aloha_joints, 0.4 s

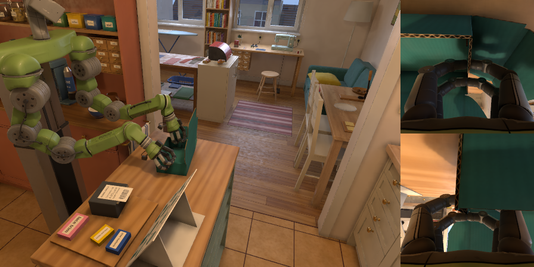R joints -22 -23 60 73 -1 -74 -47, 611 -70 57, 79 -4 -62, 1 100 -6, 5, tips 18 -11 128, 18 10 128, -18 6 125, -18 -5 126. L joints -6 -9 64 60 34 -112 -48, 601 151 46, 40 0 -92, 0 100 0, 0, tips 19 8 130, 18 -6 130, -18 -5 129, -18 5 129. Torso joints 723. Base. Camera 883 -1007 808, -13 85 -51, 98 17 3
[-0.110, -0.151, 1.122, 1.040, 0.596, -1.956, -0.833, 0.00, 0.019, 0.008, 0.130, 0.018, -0.006, 0.130, -0.018, -0.005, 0.129, -0.018, 0.005, 0.129, -0.389, -0.401, 1.040, 1.282, -0.026, -1.295, -0.812, 0.04, 0.018, -0.011, 0.128, 0.018, 0.010, 0.128, -0.018, 0.006, 0.125, -0.018, -0.005, 0.126, 0.723, 0.000, 0.000, 0.000]

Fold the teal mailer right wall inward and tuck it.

[-0.111, -0.148, 1.120, 1.033, 0.597, -1.960, -0.830, 0.00, 0.019, -0.002, 0.122, 0.018, 0.007, 0.122, -0.018, 0.008, 0.121, -0.018, -0.008, 0.121, -0.415, -0.378, 1.007, 1.240, -0.094, -1.304, -0.801, 0.00, 0.018, -0.004, 0.125, 0.018, -0.003, 0.121, -0.018, -0.002, 0.123, -0.018, 0.003, 0.123, 0.722, 0.000, 0.000, 0.000]
